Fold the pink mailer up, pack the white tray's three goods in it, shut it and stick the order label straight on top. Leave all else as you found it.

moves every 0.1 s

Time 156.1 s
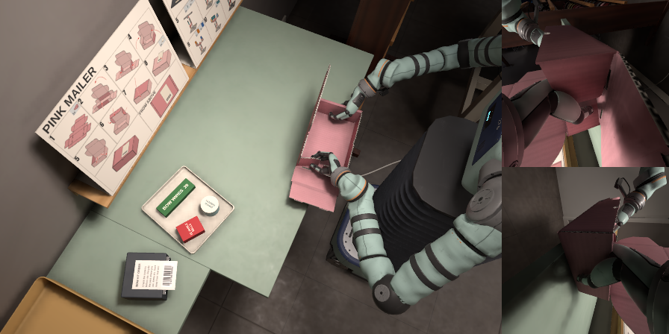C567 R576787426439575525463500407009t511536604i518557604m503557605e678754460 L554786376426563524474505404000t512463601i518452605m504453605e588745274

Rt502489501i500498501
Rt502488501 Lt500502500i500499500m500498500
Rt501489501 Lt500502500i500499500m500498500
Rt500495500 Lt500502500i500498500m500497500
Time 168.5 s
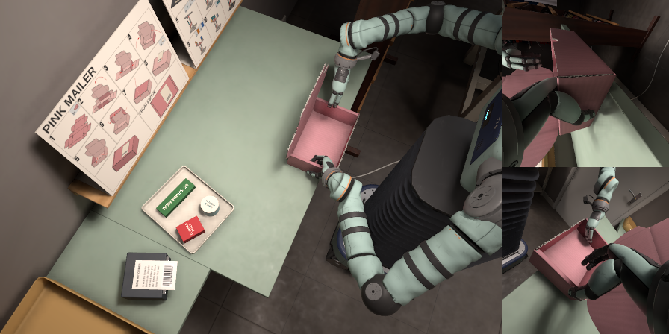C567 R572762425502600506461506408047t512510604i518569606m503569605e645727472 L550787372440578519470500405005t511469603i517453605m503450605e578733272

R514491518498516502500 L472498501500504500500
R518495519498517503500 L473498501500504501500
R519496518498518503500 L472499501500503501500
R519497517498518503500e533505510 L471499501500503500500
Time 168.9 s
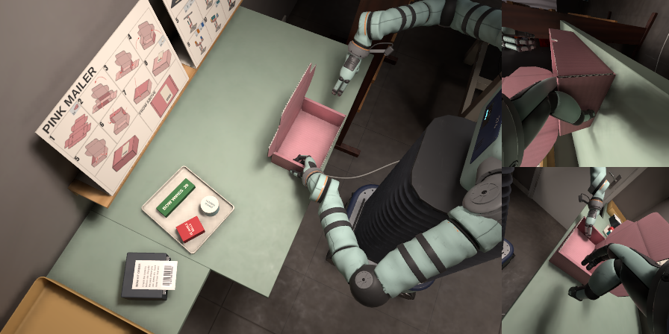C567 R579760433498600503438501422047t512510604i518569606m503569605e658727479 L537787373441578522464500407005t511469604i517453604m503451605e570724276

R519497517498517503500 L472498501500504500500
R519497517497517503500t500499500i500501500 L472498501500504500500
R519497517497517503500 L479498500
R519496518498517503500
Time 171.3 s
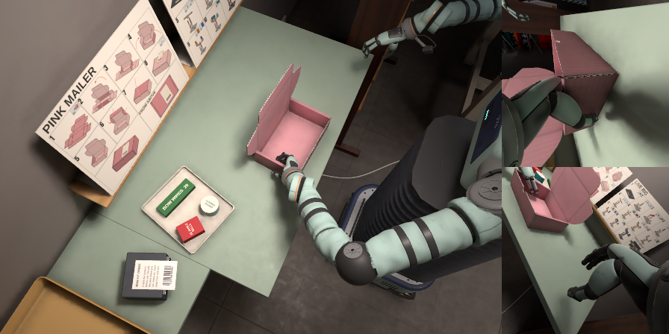C567 R606756459483598501402483502050t513508604i518570606m503570605e706725480 L525784373443578525460500408023t512478604i518443605m503443605e560708284

L502457498500499499500t500506500i500494500m500494500e501478486
L504464497501497498500t500502500i500498500m500498500e503485487
L507473494502493495500t500507500i500493500m500493500
L510481489503489492500t500502500i500499500m500499500
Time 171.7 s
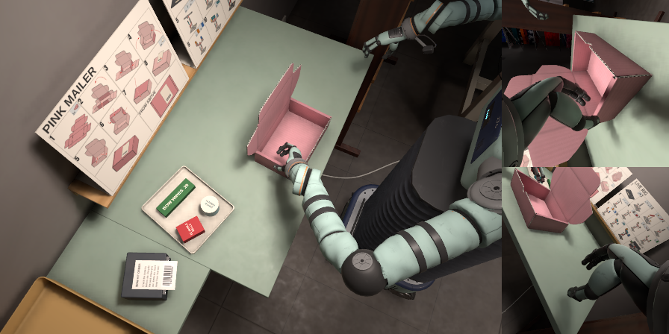C567 R606756459482598501402482502050t513508604i518570606m503570605e706725480 L526769372444580523465503406033t512483604i518438605m503438605e561702278

L512487486504487491500t500505500i500496500m500496500
L512490486504487491500t500502500i500499500m500499500
L512492487504486491500t500504500i500497500m500497500
L512493487504486491500t500501500i500499500m500499500
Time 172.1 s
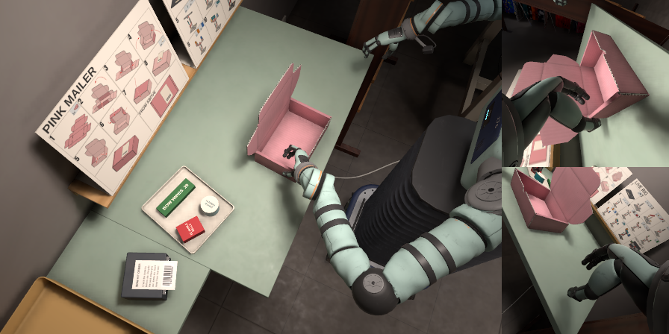C567 R606756459482598501402482502050t513508604i518570606m503570605e706725480 L532764366452586517486512402040t512487604i518435605m503434605e567705269

L512492487504487491500t501502500i500497500m500498500
L512492487504487491500i500499500
L512492487504486490500t500502500i500498500m500498500
L512493487504486490500
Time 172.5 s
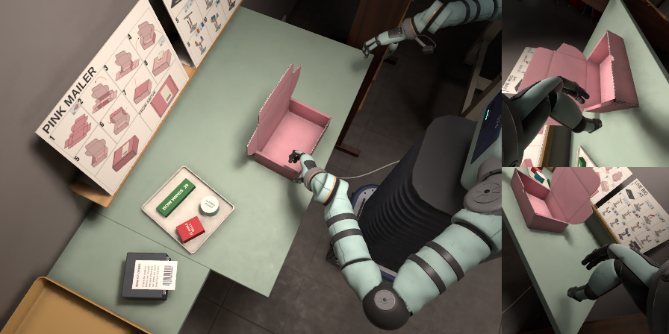C567 R606756459482598501402482502050t513508604i518570606m503570605e706725480 L537761360462592513509518402044t513489604i518433605m503432605e572706263

L511493487504487491500t500502500i500498500m500498500
L511492487503487491500m500499500
L512492486503487491500m500499500
L512492487504486491500
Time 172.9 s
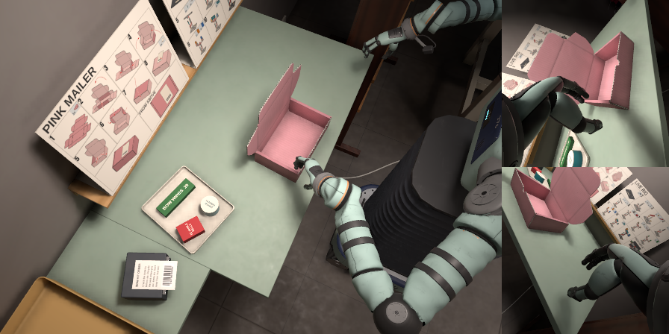C567 R606756459482598501402482502050t513508604i518570606m503570605e706725480 L542759354473596511532520407047t513490604i518431605m503431605e576704257

L512493487504486491500t500501500i500499500m500499500
L512493486504487490500
L512492486504487490500t500501500i500499500m500499500
L511492487503487491500
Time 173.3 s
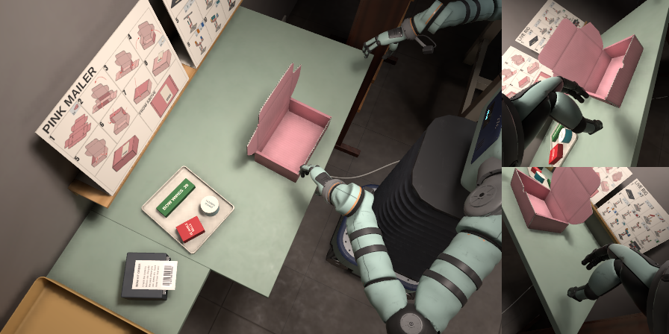C567 R606756459482598501402482502050t513508604i518570606m503570605e706725480 L548756348485598513554519418048t513491604i518430605m503430605e580701252

L508495491502491494500
L504498496501496497500
hold
hold
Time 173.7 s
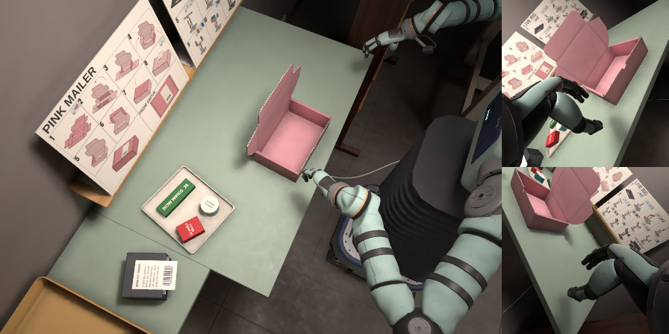C567 R606756459482598501402482502050t513508604i518570606m503570605e706725480 L550755346490599514562517423049t513491604i518430605m503430605e582699251

hold
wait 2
R501498499 L502498499
hold
L501499499
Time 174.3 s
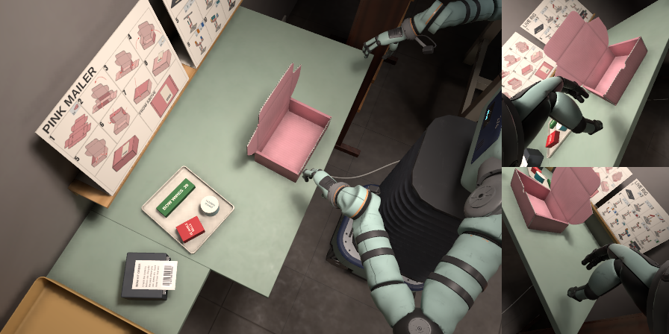C567 R606755459482598501402482502050t513508604i518570606m503570605e706725480 L550755346490599514561517423049t513491604i518430605m503430605e582699251

hold
hold
B501502498
R501499499 B506510491
B515522479
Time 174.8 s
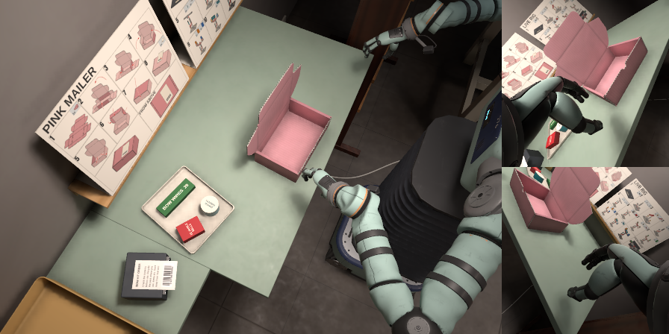C567 R606756459482598501402482503050t513508604i518570606m503570605e706725479 L549754347489599513560517422049t513491604i518430605m503430605e579699251

B523533468
R492499496500500499500 B528540461
B529541460
B526537464
